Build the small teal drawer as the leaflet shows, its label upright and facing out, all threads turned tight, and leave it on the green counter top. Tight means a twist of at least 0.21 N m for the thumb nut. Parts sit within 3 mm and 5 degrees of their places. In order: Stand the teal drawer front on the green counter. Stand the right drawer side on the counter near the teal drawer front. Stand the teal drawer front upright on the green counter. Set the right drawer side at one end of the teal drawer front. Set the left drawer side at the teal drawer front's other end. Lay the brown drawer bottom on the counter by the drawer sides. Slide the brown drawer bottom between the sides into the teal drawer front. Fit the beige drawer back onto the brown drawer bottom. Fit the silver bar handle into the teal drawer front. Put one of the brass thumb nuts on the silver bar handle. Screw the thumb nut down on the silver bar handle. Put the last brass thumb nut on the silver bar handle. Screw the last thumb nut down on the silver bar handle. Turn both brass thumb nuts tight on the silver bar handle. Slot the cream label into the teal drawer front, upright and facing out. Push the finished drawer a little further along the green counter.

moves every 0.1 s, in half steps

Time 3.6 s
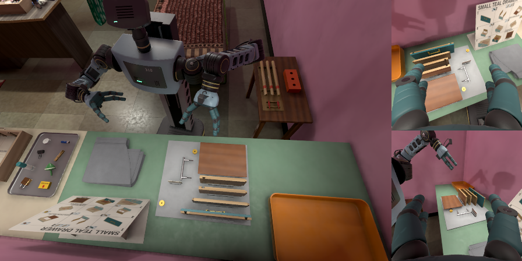C562 R400657365591507460460497408112t519434631i519566631m481566631r481434631e327692449 L498643329472573438409499541112t519566631i519434631m481434631r481566631e559635416

R500500503 L500498503
R499496502 L500496503
R499486502e500488500 L499486502e500488500
R499472502e500474500 L499474502e500474500
R500458503e500458500 L499458502e500458500
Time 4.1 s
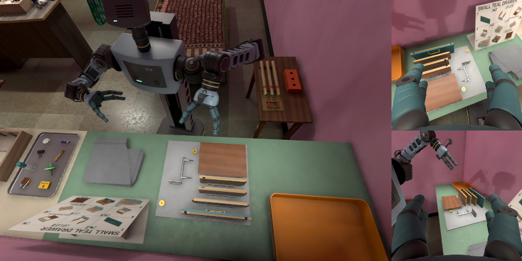C562 R400655365591507460460497408112t519434631i519566631m481566631r481434631e327691449 L498641329472573438409499541112t519566631i519434631m481434631r481566631e559634415

R500446503e497448497 L500444503e500450497
R500438503e497444495 L500438503e500448494
R500438503e497444495 L500436503e501446493
R500444500e500446497 L499444502e500448497
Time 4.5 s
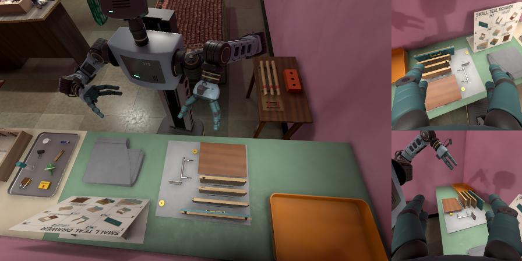C562 R400646365591507460460497408112t519434631i519566631m481566631r481434631e326682448 L498632329472573438409499541112t519566631i519434631m481434631r481566631e559625415

R500446500e500448500 L499446502e500446500
R499446502e500446500 L499446502e499446502
R500444503e500446500 L500444503e500446500
R500444503e500446500 L500444503e500446500
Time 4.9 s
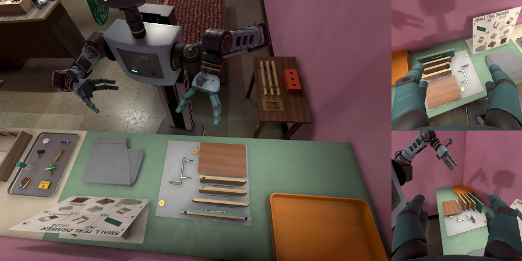C562 R400638365591507460460497408112t519434631i519566631m481566631r481434631e326673448 L498624329472573438409499541112t519566631i519434631m481434631r481566631e559617415

R500444503e500446500 L500444503e500446500
R500446503e500446500 L502446501e500446500
R500448503e502448501 L500448503e500448500
R499448502e502448501 L499446502e500446500
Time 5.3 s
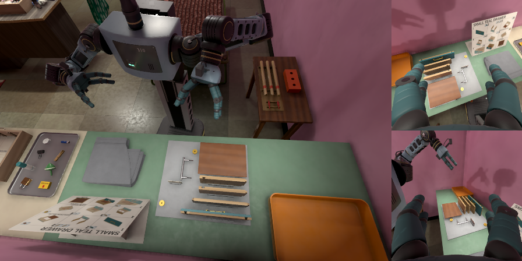C562 R400629365591507460460497408112t519434631i519566631m481566631r481434631e326664448 L498615329472573438409499541112t519566631i519434631m481434631r481566631e559608415

R499448502e502448501 L499448502e499446502
R499448502e502448501 L499448502e500446503
R500450503e502448501 L500450503e500448503
R500456503e503450505 L500454503e500450506
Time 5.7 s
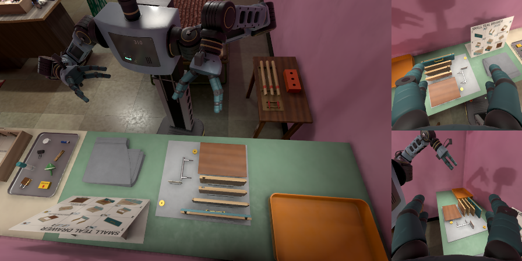C562 R400619365591507460460497408112t519434631i519566631m481566631r481434631e326655448 L498605329472573438409499541112t519566631i519434631m481434631r481566631e559599415

R500466503e505458507 L500466503e499456507
L500480503
hold
hold
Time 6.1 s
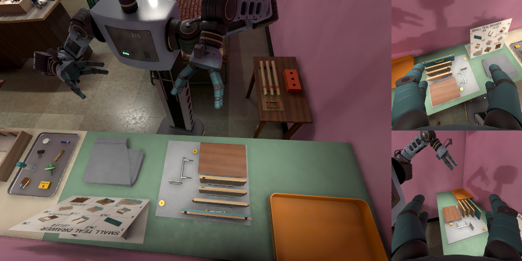C562 R400615365591507460460497408112t519434631i519566631m481566631r481434631e327650449 L498601329472573438409499541112t519566631i519434631m481434631r481566631e559593416

hold
hold
L496500502502500501500
L485502503506502508500
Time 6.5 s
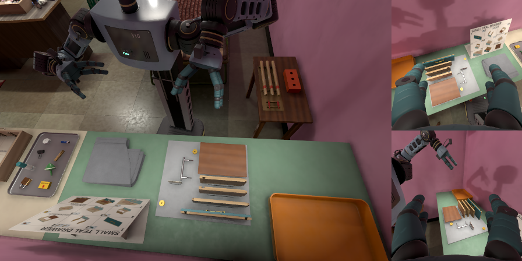C562 R400615365591507460460497408112t519434631i519566631m481566631r481434631e327650449 L498601329471573438409499541112t519566631i519434631m481434631r481566631e559593416

L469508503514506517500e501494480
L449512504525508529500e500488469
L430514506536510541500e500486456
L413514508548512551500e502490439
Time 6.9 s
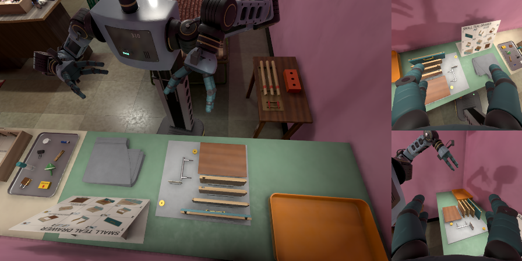C562 R400615365591507460460497408112t519434631i519566631m481566631r481434631e327650449 L491603330459575448412481543112t519566631i519434631m481434631r481566631e559592411

L397510510559512563500e499492429
L389502511573508574500e497500419
L384490507588504585500e495510412
L390476497605498593500e490526403
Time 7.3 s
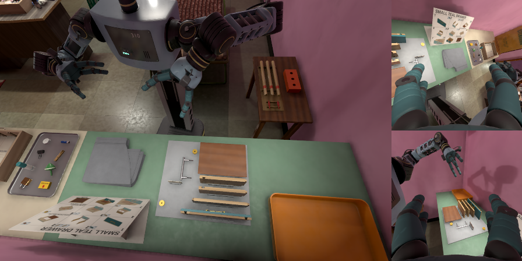C562 R400615365591507460460497408112t519434631i519566631m481566631r481434631e327650449 L472604332429567480430435530112t519566631i519434631m481434631r481566631e559591398

L403464476620492600500e487544403
L423458446636484606500e485564409
L453464406653474610500
Re501500498 L491488362667466612500e478602432
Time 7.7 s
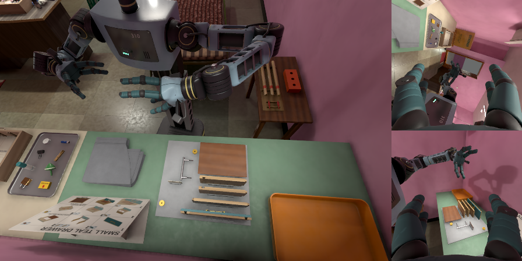C562 R400615365591507460460497408112t519434631i519566631m481566631r481434631e327650449 L457597325402519506480408465112t519566631i519434631m481434631r481566631e557600382

L537534319680460615500e476620451
L588598276691448618500e475636477
L631658247689428617500e472642500
L640688252675414597500e465630505
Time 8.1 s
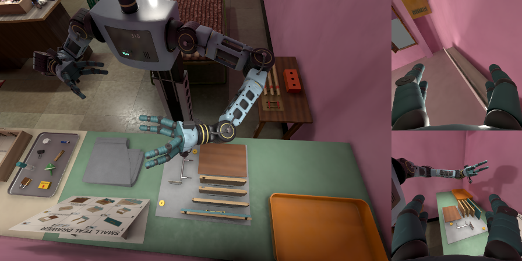C562 R400615365591507460460497408112t519434631i519566631m481566631r481434631e327650449 L468606291413463467538491408112t519566631i519434631m481434631r481566631e553621376

L615688291653418566500
L574678343638434540500
L540674393632452527500e451574480
L525676430631466524500e449562473
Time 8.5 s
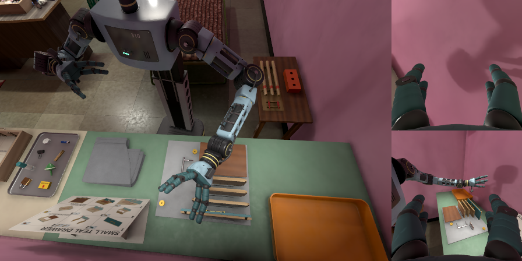C562 R401615365591507460460497408112t519434631i519566631m481566631r481434631e327650449 L485637259447491415559568457112t519566631i519434631m481434631r481566631e546635375

L529680459633472528500
R500498503 L540678484635470532500e447538463
L550666508632466532500e450526460
L547648534628464531500e454514459
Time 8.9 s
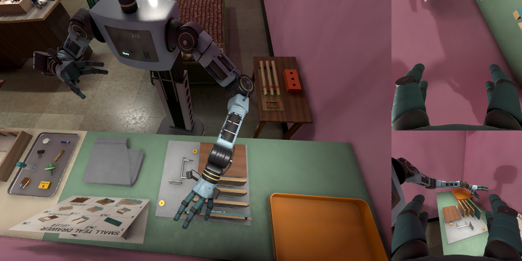C562 R400615365591507460460497408112t519434631i519566631m481566631r481434631e327650449 L491668254458547422545585526112t519566631i519434631m481434631r481566631e538643370

L536624556621466531500e459506458
L522600573613468527500e461502459
L510574581604472525500e464498462
L503554583594476522500e464498465
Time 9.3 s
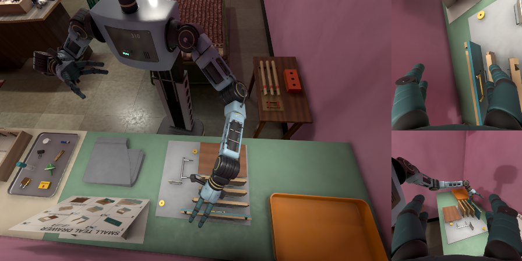C562 R400615365591507460460497408112t519434631i519566631m481566631r481434631e327650449 L496687265457580457522555581112t519566631i519434631m481434631r481566631e532644364

L500536581585480517500
L497526576575484513500
L497516566562486510500
L498510553549490507500
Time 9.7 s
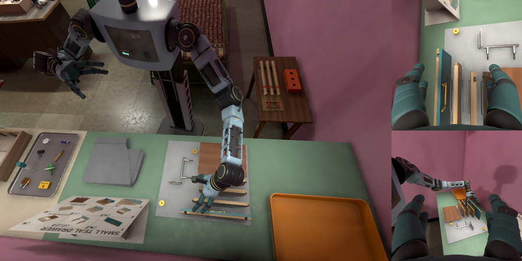C562 R400615365591507460460497408112t519434631i519566631m481566631r481434631e327650449 L495693278452587490508515598112t519566631i519434631m481434631r481566631e528643360

L499504538533492504500
L501502524520496501500
hold
hold
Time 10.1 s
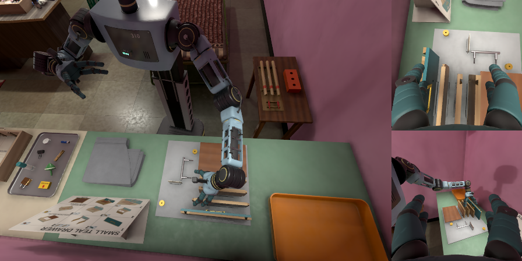C562 R400615365591507460460497408112t519434631i519566631m481566631r481434631e327650449 L495694283450587502504500600112t519566631i519434631m481434631r481566631e527643358

hold
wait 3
L499496504
hold
hold
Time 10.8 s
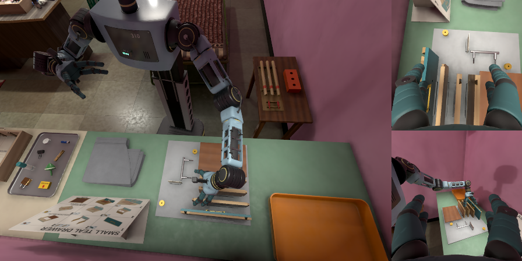C562 R400615365591507460460497408112t519434631i519566631m481566631r481434631e327650449 L495694283450587502505500600112t519566631i519434631m481434631r481566631e527642358

hold
hold
B503507498
B509520494
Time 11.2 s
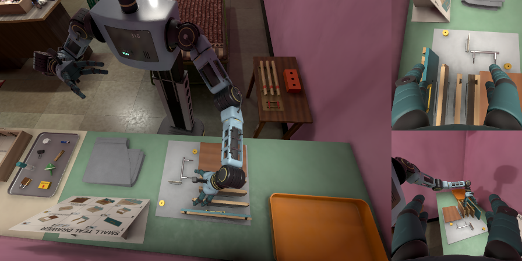C562 R400615365591507459460497409112t519434631i519566631m481566631r481434631e328650449 L495693282451587502505500600112t519566631i519434631m481434631r481566631e527643358

B516535490
B520545487
B522549486
B521547487
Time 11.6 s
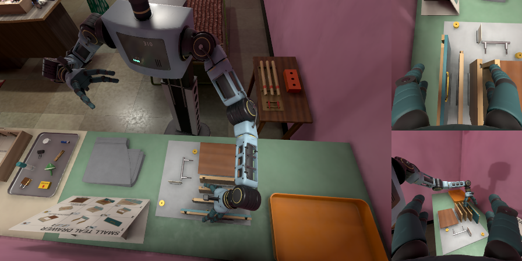C562 R415615351590508456456497410112t519434631i519566631m481566631r481434631e342650440 L506694265450587505509500600112t519566631i519434631m481434631r481566631e538642342

B518540489
B512527492
B505511496
hold
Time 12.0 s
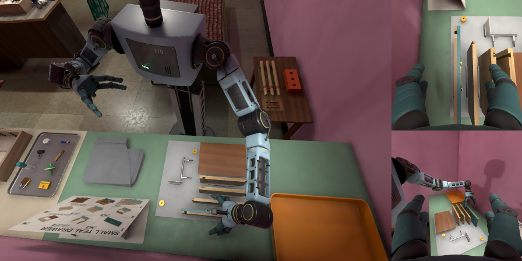C562 R421615345589507454454497411112t519434631i519566631m481566631r481434631e353650434 L510694257450587506511500599112t519566631i519434631m481434631r481566631e547643332

hold
hold
hold
hold
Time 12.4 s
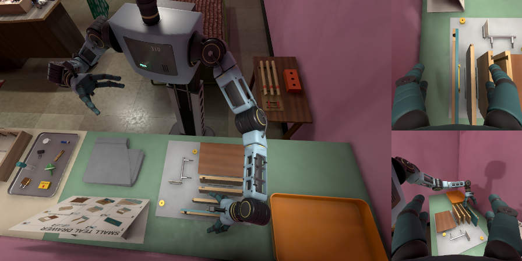C562 R420615346589507454455497411112t519434631i519566631m481566631r481434631e352650434 L509693258451587505511500599112t519566631i519434631m481434631r481566631e546642332

hold
hold
hold
hold
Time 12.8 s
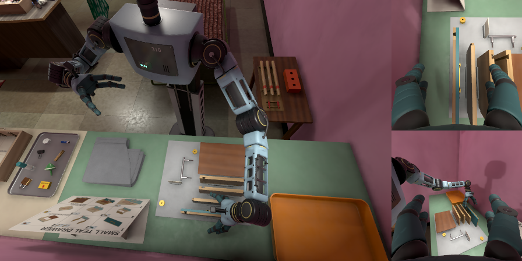C562 R420615346589507454455497411112t519434631i519566631m481566631r481434631e352650434 L510694258450587505511500599112t519566631i519434631m481434631r481566631e546643332

hold
hold
L502514501t500494500i500506500m500506500r500494500
L502528501t500488500i500512500m500512500r500488500
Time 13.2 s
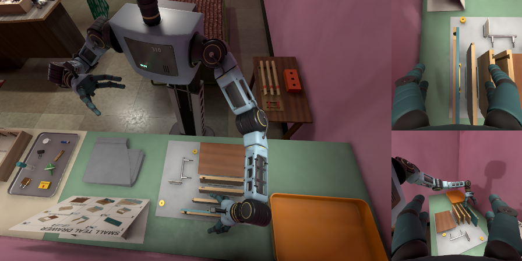C562 R420615346589507454455497411112t519434631i519566631m481566631r481434631e352650434 L510695258450587505511500599109t519562631i519437631m481437631r481563631e546643332

L502540501t500488500i500512500m500512500r500488500
L501540498t500489500i500511500m500511500r500489500
L502530501t500489500i500511500m500511500r500489500
Lt500489500i500511500m500511500r500489500
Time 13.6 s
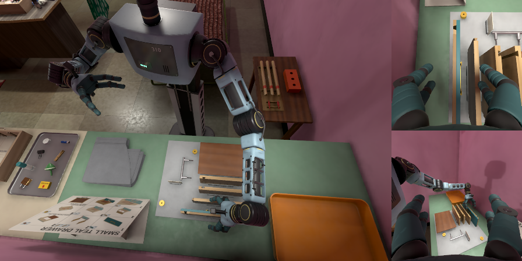C562 R420615346589507454454497411112t519434631i519566631m481566631r481434631e352650434 L510701258450587505511500599080t519547631i519451631m481451632r481549631e544644331

L500504503t500489500i500511500m500511500r500489500
Lt500489500i500511500m500511500r500489500
Lt500489500i500511500m500511500r500489500
Lt500488500i500511500m500511500r500489500
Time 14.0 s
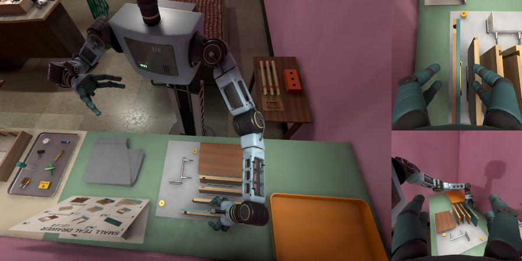C562 R420615346589507454455497411112t519434631i519566631m481566631r481434631e352650434 L510701258450587505511500599053t519533631i519464632m481464632r481536632e543644331

Lt500495500i500512500m500512500r500488500
Lt500495500i500505500m500505500r500495500
Li500505499m500505499r500495499
Lt500493498i500508498m500508498r500492498
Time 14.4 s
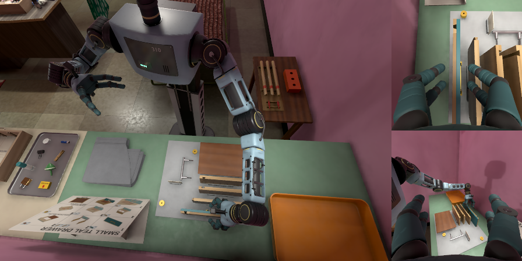C562 R420615346589507454455497411112t519434631i519566631m481566631r481434631e352650434 L510701258450587505511500599038t519527631i519472631m481472631r481528631e543644331

Lt500499499i500502499m500502499r500498499
hold
L500510503t500502501i500498501m500498501r500502501
L500532500500498500500r500501501
